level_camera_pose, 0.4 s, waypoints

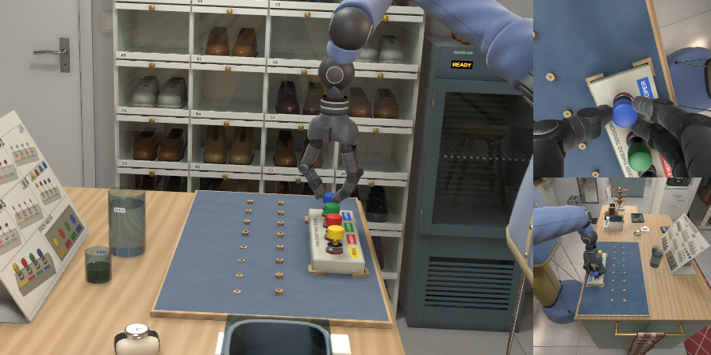R 160 512 1622, 1 100 0, 92 -1 -39, 21, tips 0 -22 176, 15 21 177, -15 22 178. Camera 610, 1 29 96, 100 -4 0
R540628655501600500592499461021t500500500i500500500m500500500

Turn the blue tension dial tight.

R540628655500600500540500408007t500519492i500488496m500483494
